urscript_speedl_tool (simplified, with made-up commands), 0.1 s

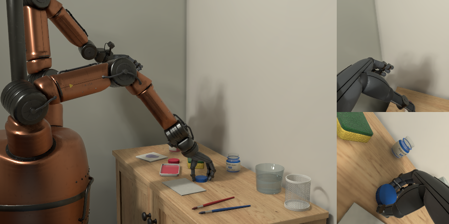R 122 605 1749, 0 100 1, 93 -1 37, 43, tips 13 9 105, 18 66 106, 3 65 105, -10 61 102. L -139 241 2065, 75 64 -16, -38 21 -90, 81, tips 13 8 104, 18 -87 105, 3 -88 105, -11 -88 102. Camera 618, 0 20 98, 100 0 0

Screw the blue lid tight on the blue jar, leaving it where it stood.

right: speedl(in_tool([0.000, 0.000, 0.000, 0.00, 0.00, 0.00]), a=5)
right: rq_move(175)
right: set_thumb([0.010, 0.067, -0.020])
right: set_index([0.000, -0.041, -0.006])
right: set_middle([0.000, -0.020, -0.006])
right: set_ring([0.000, 0.000, 0.000])
left: speedl(in_tool([0.000, 0.000, 0.000, 0.00, 0.00, 0.00]), a=5)
left: rq_move(0)
left: set_thumb([0.000, 0.000, 0.000])
left: set_index([0.000, 0.000, 0.000])
left: set_middle([0.000, 0.000, 0.000])
left: set_ring([0.000, 0.000, 0.000])
